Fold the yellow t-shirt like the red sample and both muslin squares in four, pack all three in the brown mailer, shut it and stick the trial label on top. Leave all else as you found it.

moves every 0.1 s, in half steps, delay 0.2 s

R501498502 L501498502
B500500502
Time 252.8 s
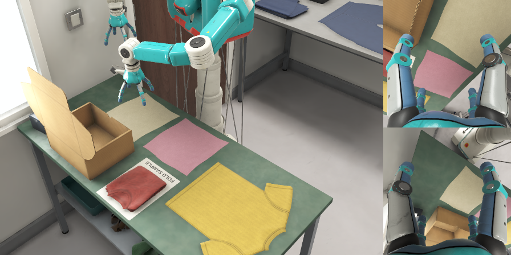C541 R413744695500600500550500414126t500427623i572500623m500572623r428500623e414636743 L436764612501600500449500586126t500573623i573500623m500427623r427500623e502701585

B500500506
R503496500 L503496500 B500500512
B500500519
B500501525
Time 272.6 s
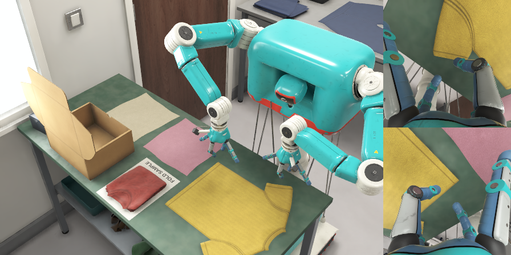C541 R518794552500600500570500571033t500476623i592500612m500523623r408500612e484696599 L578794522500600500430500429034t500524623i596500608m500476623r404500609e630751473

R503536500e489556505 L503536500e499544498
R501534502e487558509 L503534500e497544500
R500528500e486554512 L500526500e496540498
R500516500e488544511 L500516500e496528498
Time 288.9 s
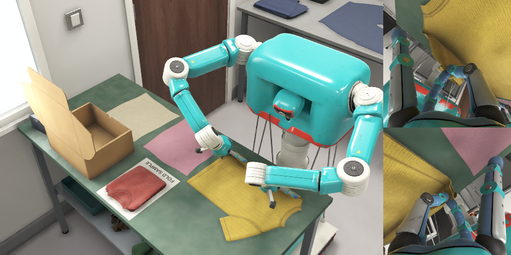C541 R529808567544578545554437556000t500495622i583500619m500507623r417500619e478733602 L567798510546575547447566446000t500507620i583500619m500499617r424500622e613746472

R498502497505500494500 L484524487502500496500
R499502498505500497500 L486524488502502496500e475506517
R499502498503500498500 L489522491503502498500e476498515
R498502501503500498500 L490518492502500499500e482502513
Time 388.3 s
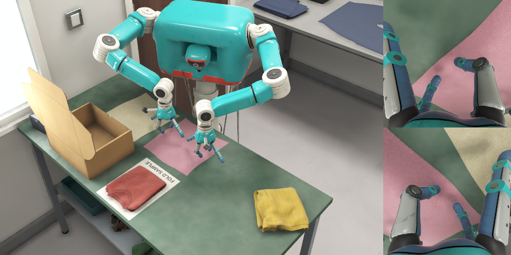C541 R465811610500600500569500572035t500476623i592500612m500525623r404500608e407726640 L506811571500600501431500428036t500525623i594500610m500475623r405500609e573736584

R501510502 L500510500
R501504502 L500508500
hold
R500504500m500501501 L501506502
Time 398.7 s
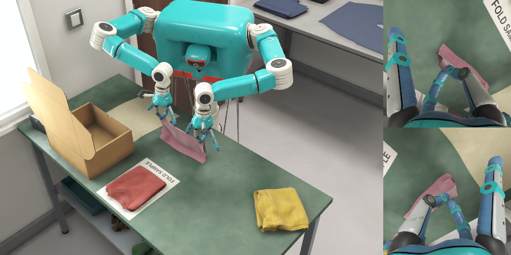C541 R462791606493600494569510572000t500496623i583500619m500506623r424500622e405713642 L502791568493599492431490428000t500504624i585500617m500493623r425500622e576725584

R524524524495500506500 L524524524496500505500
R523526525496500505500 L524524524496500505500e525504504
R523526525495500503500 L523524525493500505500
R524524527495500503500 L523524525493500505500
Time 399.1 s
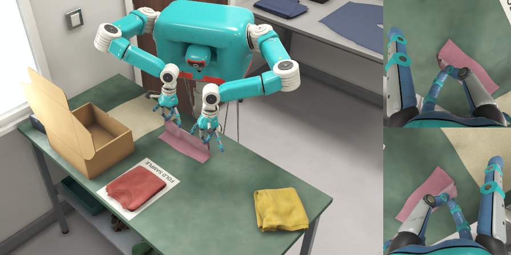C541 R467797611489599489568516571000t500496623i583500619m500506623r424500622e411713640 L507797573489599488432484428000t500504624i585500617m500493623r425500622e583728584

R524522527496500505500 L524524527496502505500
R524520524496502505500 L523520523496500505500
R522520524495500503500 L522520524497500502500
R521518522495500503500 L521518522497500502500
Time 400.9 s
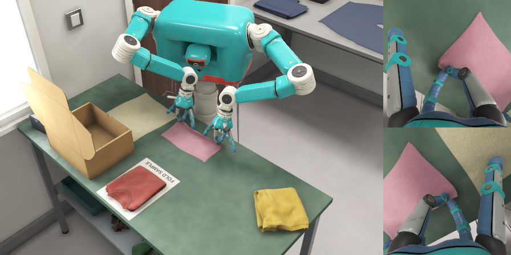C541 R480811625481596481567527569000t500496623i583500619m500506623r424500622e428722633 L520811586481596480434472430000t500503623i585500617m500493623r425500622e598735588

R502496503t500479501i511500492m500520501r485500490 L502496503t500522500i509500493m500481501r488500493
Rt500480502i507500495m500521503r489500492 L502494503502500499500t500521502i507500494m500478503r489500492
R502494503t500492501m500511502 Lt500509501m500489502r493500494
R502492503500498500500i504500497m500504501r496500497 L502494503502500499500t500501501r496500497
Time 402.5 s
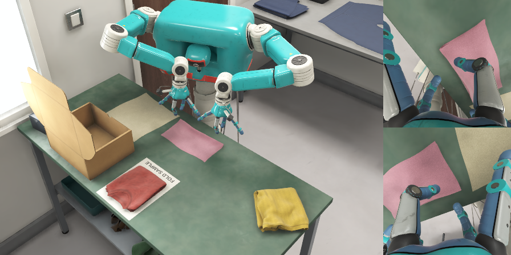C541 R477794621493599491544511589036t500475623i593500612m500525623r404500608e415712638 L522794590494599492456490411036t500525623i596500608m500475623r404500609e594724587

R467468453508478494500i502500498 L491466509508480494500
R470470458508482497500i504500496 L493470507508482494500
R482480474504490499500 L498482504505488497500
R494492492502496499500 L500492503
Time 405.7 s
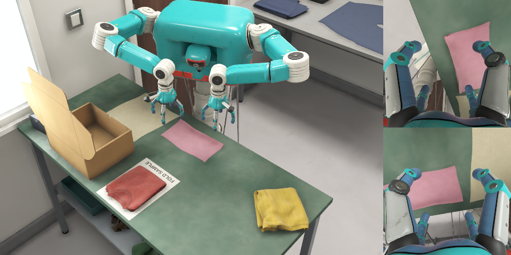C541 R467785606500600500523500597105t500441623i559500623m500559623r441500623e407712642 L520785593501600500477500403106t500559623i559500623m500440624r440500624e590720587

R495502489500496500500t500506500i487500500m500488500r513500500 L498502511500496500500t500495500i489500500m500510500r511500500
R495502489500496500500t500507500i488500500m500489500r512500500 L498502511498496501500t500493500i488500500m500511500r511500500
R497504485500496500500t500508500i488500500m500488500r512500500 L495504511498496501500t500492500i488500500m500511500r511500500
R500506486500496500500t500509500i494500500m500489500r506500500 L495506511500496500500t500491500i489500500m500511500r512500500
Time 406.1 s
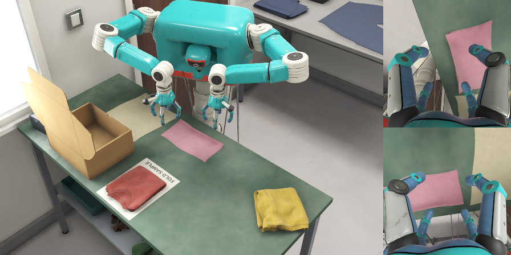C541 R466786603500600500520500598085t500447623i545500623m500546623r455500623e407713642 L519786594501600500480500402087t500553623i546500623m500452624r453500624e590720586

R500508486500496500500t500509500i495500500m500495500r505500500 L495506513500496500500t500492500i495500500m500505500r505500500
R501508484498496501500t500510500i496500500m500495500r504500500 L493508515501494502500t500491500i495500500m500506500r506500500
R503508483498494501500t500503500i495500499m500495499r505500499 L490510514t500498499i497500499m500503499r503500499
R506510484500494500500t500514497i478500494m500477493r522500494 L489512512500496500500t500491498i483500495m500517495r517500495
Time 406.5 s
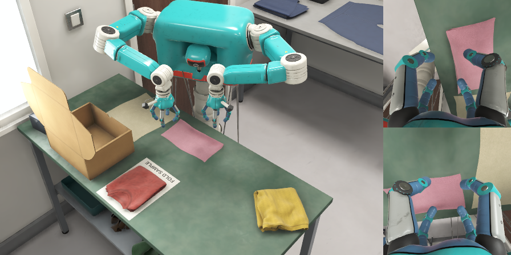C541 R465788599500600500517500599065t500458623i537500623m500536623r464500623e408715641 L518788597500600500483500402067t500543623i536500623m500462624r464500624e588721586

R508512484500496500500t500505500i499500500m500499500r501500500 L489512512500494500500t500496500i499500500m500503500r502500500
R510514486499496498500t500503500i501500501m500502501r499500501 L489512515500494500500t500496501
R512514486499494498500t500499502i509500503m500510503r491500503 L489512515500496500500t500498500i502500501m500500501r499500501
R512514486500494500500t500499500i505500501r495500501 L486514515500496500500t500498500i504500500m500497500r496500500
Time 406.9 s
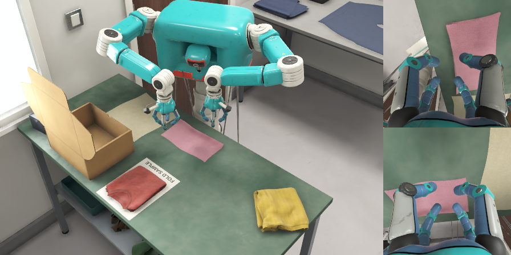C541 R466791595500600500513500599043t500468622i526500621m500525621r474500621e411718639 L516791599500600500487500401050t500535623i528500622m500471622r472500622e586723585

R512514486498494501500 L486516515500494500500i502500500e478504496
R515516487498494501500e509510496 L486516515500492500500e478506496
R519518489498494501500m500501500 L483518514500492500500
R522522487498494501500 L482522513502494499500
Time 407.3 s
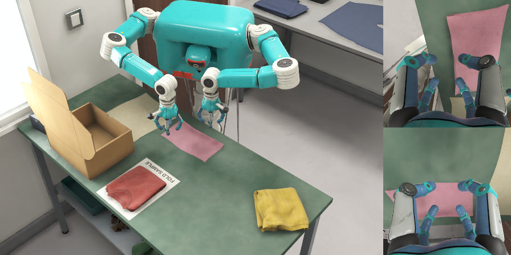C541 R469795592500600500509500600052t500466623i533500623m500532623r467500623e414721637 L513795602500600500491500400052t500534623i532500623m500468623r468500623e581725584

R524526488500492503500 L482526513502494499500
R522526487498492501500 L479526512502494499500
R524524488498494501500 L480526514502494499500
R522524489498496501500 L482524513500494500500
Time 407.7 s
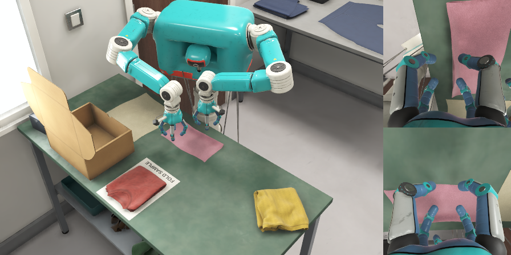C541 R474800589499600499503501600053t500466623i533500623m500533623r467500623e420725635 L509800605501600501496501400053t500533623i533500623m500467623r467500623e576729584

R522522489498496501500 L483520510500494500500
R520520491498496501500 L485518510
R517516493498496501500 L487518509502496499500
R514512495498496501500 L490514507
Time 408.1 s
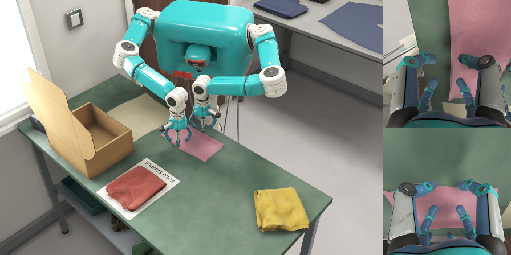C541 R479806586498600498500502600053t500466623i533500623m500533623r467500623e427730633 L504806607502600502500502400053t500533623i533500623m500467623r467500623e570733583

R509506499 L493506505
hold
hold
R501498502 L501498502
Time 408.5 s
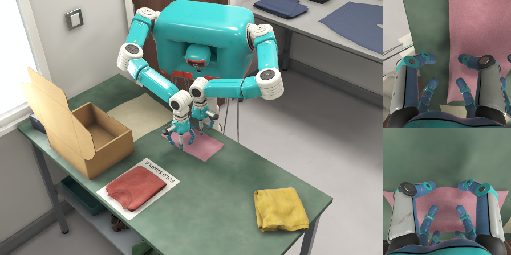C541 R481809585498600498498502600053t500466623i533500623m500533623r467500623e431732632 L503809608502600503502503400053t500533623i533500623m500467623r467500623e567736584

R500504500 L500504500
R500510500 L500510500
R498514501 L498516501
R498516501 L498518501
R498516501 L500516500
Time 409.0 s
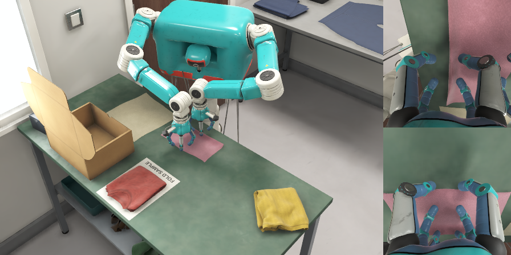C541 R481811585498600498498502600053t500466623i533500623m500533623r467500623e431733632 L503810608502600503502503400053t500533623i533500623m500467623r467500623e567737584

R500514500 L500514500497498500500
R500508500 L501510502
R498508501 L501506502500500500500
R498506501 Lr500500501
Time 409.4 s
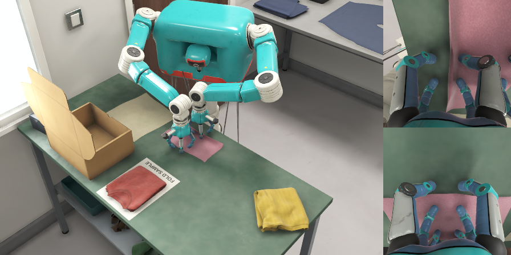C541 R481814585498600498498502600053t500466623i533500623m500533623r467500623e432735633 L502814608502600502502502400053t500533623i533500623m500467623r467500622e566740584

R498504501498500501500r499500501
L501504502
hold
R500502500 L501502502t500500501r499500502
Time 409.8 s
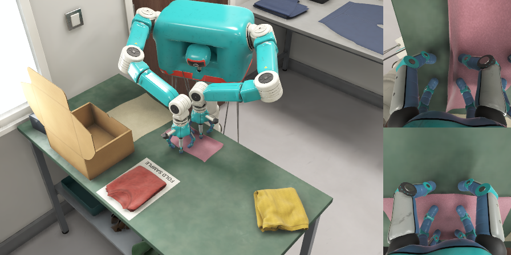C541 R480814585498600497498503600053t500466623i533500623m500533623r467500623e431735633 L502814608502600501502501400053t500533623i533500623m500467623r467500622e566740584

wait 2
Rr498500501
Lr498500501
R498504501
Rm500500501
Lr497500501
hold
Rm500501501r498500501
Rt500503501i496500500m500496501r503500501 Lt500495499i497500500m500503500r504500500
R501504502t500504500i495500500m500495500r505500500 Lt500494500i496500500m500504500r505500500
R501504502500500500500t500504500m500495500r505500500 L500504500r505500500
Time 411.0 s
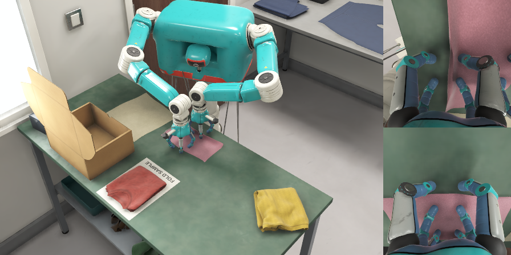C541 R480813585498600497498503600053t500466623i533500623m500533623r467500623e431735633 L502814608502600502502502400052t500533623i533500623m500467623r468500623e566740584

R501504502t500505500i495500500m500494500r506500500 Lt500495500i496500500m500504500r505500500
R500502503t500505500i495500500m500495500r505500500 L502502499t500495500i496500500m500504500r505500500
R501502504i495500500m500495500r505500500 Lt500494500i496500501m500504501r505500500
Rt500505500i495500500m500494500r506500500 L500504500t500494500i496500501m500504501r505500500
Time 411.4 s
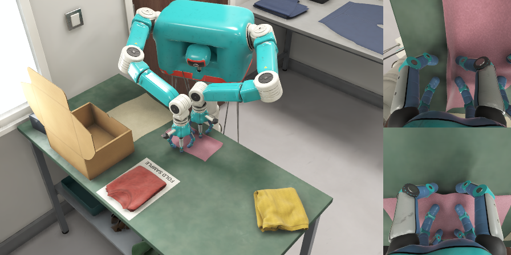C541 R481814585498600498498502600044t500472623i527500623m500529623r471500623e431735633 L502814607501600502502502400042t500527623i528500623m500471623r471500623e566740584

R500502503500500500500t500505500i495500500 L500504500500500500500t500494500i495500500m500505500r505500500
Ri495500500m500495500r506500500 Lt500494500i494500500m500506500r506500500
R501502502t500505500i495500500m500494500r506500500 L501504502t500494500i494500500m500506500r506500500
Rt500505500i495500500m500494500r506500500 L501504502t500499500i494500500m500506500r506500500
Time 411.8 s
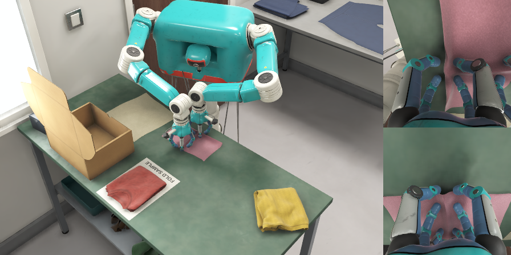C541 R481813586499600498498502600034t500478623i522500623m500525623r475500624e431735633 L501814606501600501502501400033t500522624i524500623m500476623r475500623e566740584

R500504503501502502500t500505500i495500500m500494499r507500499 L501504502t500500499i494500499m500506499r506500499
Rt500505500i495500500m500493499r507500499 L500504503i494500499m500506499r507500499
R498502501500500500500t500505500i495500500r507500499 Li494500500m500506500r502500499
R500502503t500505500i495500500m500494500r506500500 L503502500
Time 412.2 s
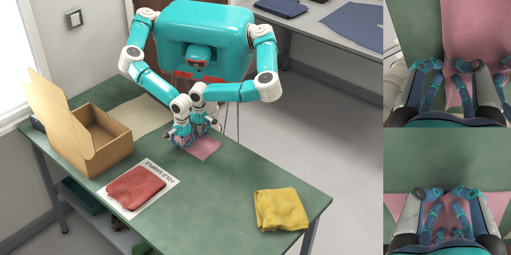C541 R482814586499600499498501600024t500483623i517500623m500521624r480500624e431735633 L501814606501600501502501400025t500521624i517500623m500483623r479500624e566740584

R500504503t500505500i494500500m500495500r506500500 L502504499i495500500m500505500
R500504503503500500500t500505500i494500500m500495500r506500500 L500504500500500500500i494500500m500506500
R500504503t500506500i494500500m500494500r501500500 L500502500i494500499m500506499
R501504504t500506499i494500499m500494499r500500499 L499504498i494500499m500507499
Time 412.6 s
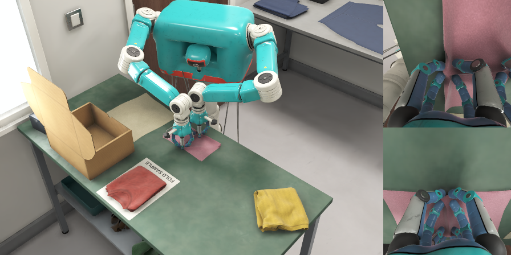C541 R482813586499600498498502600014t500488624i511500624m500515623r484500624e431735633 L501814606501600501502501400020t500521623i512500624m500487624r480500623e566740584

Rt500507499i493500499m500493499 Li493500499m500507499
Rt500508498i492500501m500498499 Lm500507499
Rt500502498 L502504499i492500501m500508500
Rt500504498i492500500m500497499r502500500 L502504499t500494498i486500496m500511494r508500497
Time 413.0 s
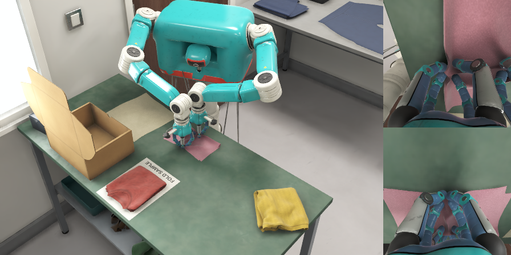C541 R482813587499600499498501600007t500491625i506500624m500511624r484500623e432736633 L500814606501600501502501400017t500521623i509500624m500490624r479500623e565740584

Rt500515490i481500484m500479488r520500489 L502504499t500481490i472500478m500529478r526500485
Rt500527480i467500465m500465472r534500475 Lt500471481i461500457m500541458r539500470
R501504502t500534471i462500449m500460458r541500461 Lt500473480i462500452m500541454r536500468
Ri462500451r537500464 Lt500476482i463500455r531500473
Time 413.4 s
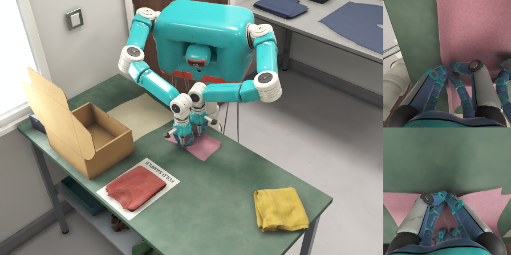C541 R482813587499600499498501600002t500493624i501500625m500508623r486500622e432735633 L500814606501600501502501400006t500513620i502500623m500494624r489500619e566740584

Rt500532472i461500453m500463461r535500467 Li463500456
Rr534500467
hold
hold
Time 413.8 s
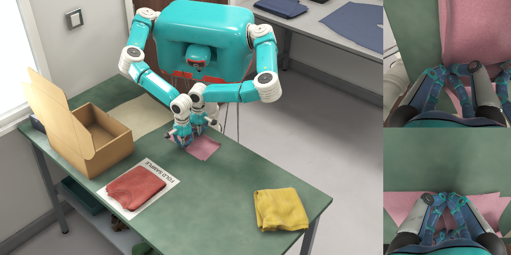C541 R482814587499600500498500600000t500494623i502500624m500506621r491500620e432736633 L500814605501600501502501400004t500512619i502500622m500494623r491500618e566740584

hold
R498500501t500531473i462500455m500464462r534500468 Lt500477483i463500457m500540456r530500475
Rt500521482i471500470m500473475r525500479 Lt500484489i473500472m500531471r522500484
Rt500500495i497500491m500497494r504500496 L502498503498502501500t500499499i499500493m500505492r503500499
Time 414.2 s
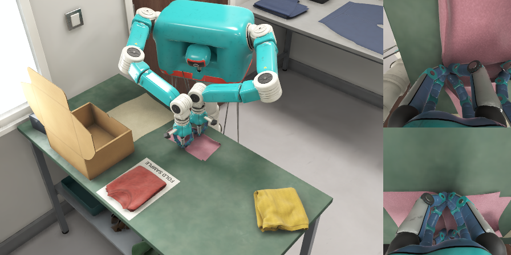C541 R482814587499600500498500600000t500494623i502500624m500506621r491500620e432736633 L500814605501600501502501400004t500512619i502500622m500494623r491500618e566740584

Rt500483500i520500499m500516501r487500502 Lt500511503i520500500m500484499r487500505
R497498500t500481501i523500500m500520503r483500504 L503496505t500513504i524500501m500481500r483500506
R497494500499500498500t500482502i524500502r481500505 Lt500514504i525500503m500480501r481500506
Rt500492501i512500502m500510502r490500502 L502494503t500506502i513500502m500489502r489500503
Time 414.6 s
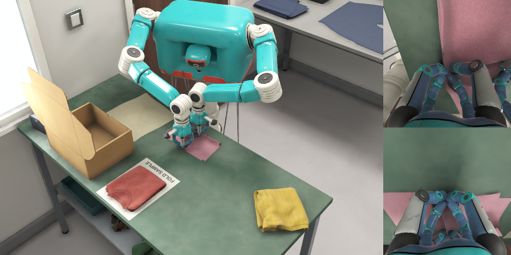C541 R482814587499600500498500600012t500486622i509500621m500512620r487500620e432736633 L501814606501600501501501400015t500517621i509500620m500488621r487500620e566740584

R500494500t500499500i504500501m500505501r495500501 L502492503498500501500i503500501m500496501r497500501
R499492498 L502492503t500499500m500501501
R497490500i499500500r501500500 L502490503
R494484499m500499500 L503484505m500501500
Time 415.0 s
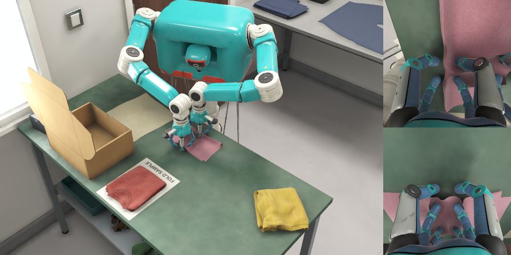C541 R482813586500600499498501600038t500474623i526500623m500525623r474500623e431736633 L501813606500600500501500400039t500526624i526500623m500474623r474500624e566739584

R494478499m500499500 L506476505
R494470499 L510470503
R494466502 L508466501
R495466506 L509464499
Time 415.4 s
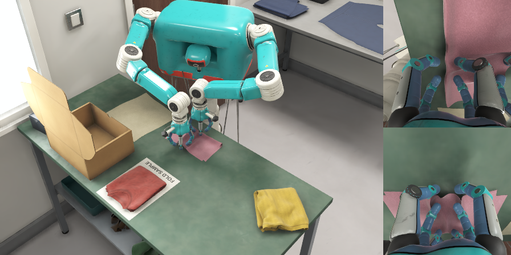C541 R480810586500600499498501600037t500475623i525500623m500525623r475500623e430734633 L502810607500600500501500400036t500525623i525500623m500475623r475500624e567738584

R494468512502500499500 L511466495
R495468523 L514468488
R494470533 L519470482
R497470544 L524472478
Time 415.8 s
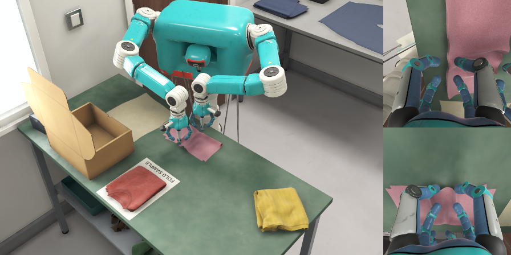C541 R479803587500600500498500600036t500475623i525500623m500525623r475500623e427729633 L504803606500600500501500400036t500525623i525500623m500475623r475500624e570733583

R498470553 L528472473
R498472560 L530472469
R497474566 L531472468
R498474567 L535474466
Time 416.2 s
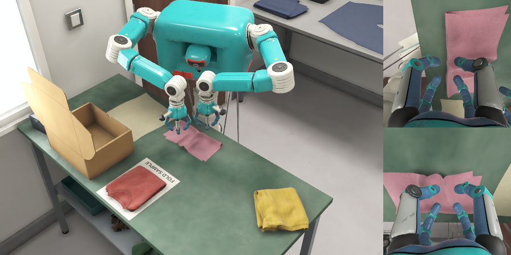C541 R478797597500600500498500600036t500475623i525500623m500525623r475500623e420723635 L509797600500600500501500400036t500525623i525500623m500475623r475500624e577729584

R500476569 L535476463
R498478570 L533478464
R498480563 L529480468499500498500
R500486539 L518486480
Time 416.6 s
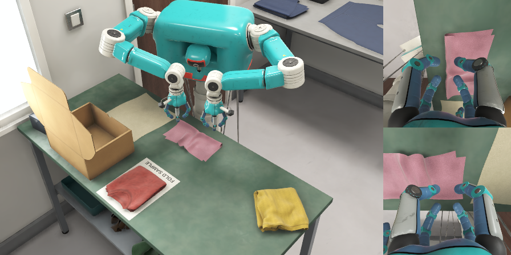C541 R478792612500600500498500600036t500475623i525500623m500525623r475500623e414718638 L517792592500600500501500400036t500525623i525500623m500475623r475500624e586725585

hold
R500498503
hold
hold
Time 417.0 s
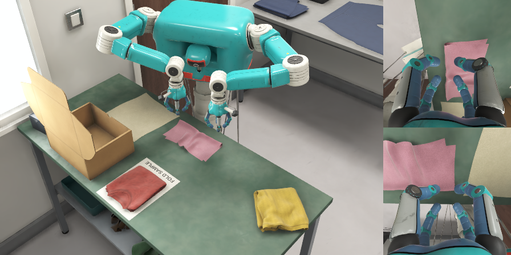C541 R477790619500600500498500600036t500475623i525500623m500525623r475500623e411715639 L520790589500600500501500400036t500525623i525500623m500475623r475500624e590724586

Lt500506502i510500503m500493502r490500502
Lt500522504i530500504m500478504r471500504
Lt500535502i551500497m500462502r450500497
Lt500540498i554500488m500459498r446500488
Li545500482m500470496r461500486
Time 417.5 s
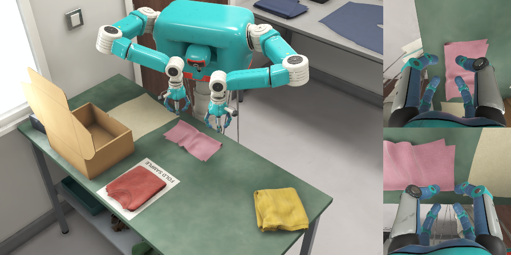C541 R477790619500600500498500600036t500475623i525500623m500525623r475500623e411715639 L520790589500600500501500400049t500532626i534500626m500469625r466500626e590724586

Lt500516496r478500489
Lr488500492
Lt500502499i506500495r493500495
Lr494500495
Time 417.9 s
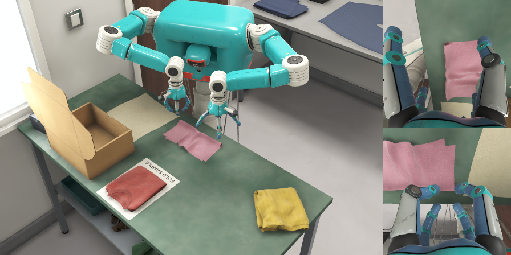C541 R477790619500600500498500600036t500475623i525500623m500525623r475500623e411715639 L520790589500600500501500400126t500571624i590500614m500429624r414500616e590724586

Rt500493502i509500503m500507502r491500503 Lr496500497
Rt500478505i532500504m500522504r468500503
Rt500464503i554500496m500538502r446500496
Rt500463499i559500485m500541498r440500485 Lr498500499
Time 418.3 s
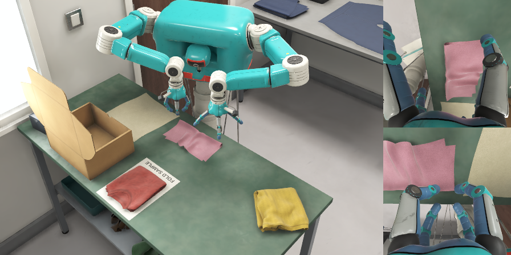C541 R477790619500600500498500600038t500474623i526500624m500526624r474500624e411715639 L520790589500600500501500400126t500573623i595500609m500428624r407500610e590724586

Rt500472496i543500482m500530496r456500482
Rt500485496
Ri510500492r491500493
Ri505500496r494500495
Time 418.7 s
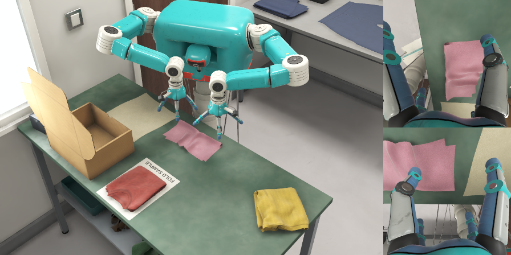C541 R477790619500600500498500600119t500434625i585500617m500566625r413500616e411715639 L520790589500600500501500400126t500573623i596500609m500428624r404500608e590724586

Rt500504500m500497500r496500496 Lt500495500m500504499
R502498503500502500500t500512500m500489500 L501498502500502500500t500487500m500512499
R503498505500506500500t500512500 L501498502500504500500
R502498506500508500500t500510499m500490499 L503498500500506500500t500490500m500511500
